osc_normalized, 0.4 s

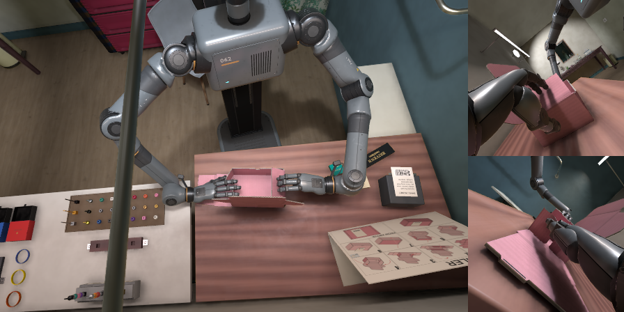R 441 -200 791, 14 57 -81, 5 81 59, 28, tips 58 103 74, 33 142 96, 6 152 102, -22 145 95. L 491 64 892, -18 -66 -73, 18 71 -68, 75, tips 17 -1 124, 28 -93 124, 6 -93 124, -17 -94 121. Base. Camera 692 -101 1858, -35 -2 -94, 22 97 -10

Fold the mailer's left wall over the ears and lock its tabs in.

[0.000, -0.001, -0.002, 0.000, 0.000, 0.000, 0.43, 0.000, 0.000, 0.000, 0.000, 0.007, 0.002, 0.000, 0.000, 0.000, -0.001, 0.006, -0.003, -0.020, -0.100, -0.032, 0.108, -0.029, 0.001, -0.32, 0.005, -0.042, -0.001, -0.007, 0.056, 0.003, 0.000, 0.042, -0.002, 0.000, 0.034, -0.001, 0.000, 0.000, 0.000]
